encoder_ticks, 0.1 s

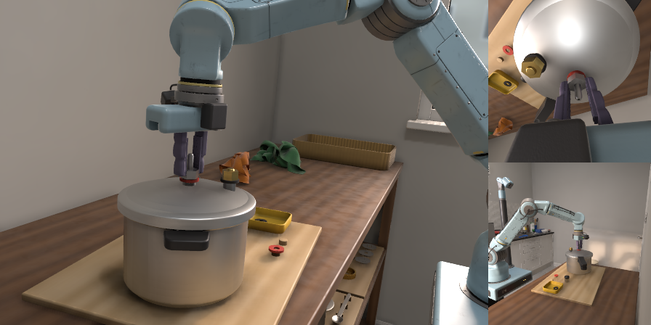R joints -14 36 32 79 -44 83 -139, 539 310 192, 1 0 -100, 29 96 1, 22. Torso joints 488. Camera 220 852 335, 40 -89 -21, -90 -42 8
1892,2461,2418,2944,1549,2995,462,22,488

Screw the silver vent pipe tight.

1874,2453,2388,2949,1571,2986,599,0,488
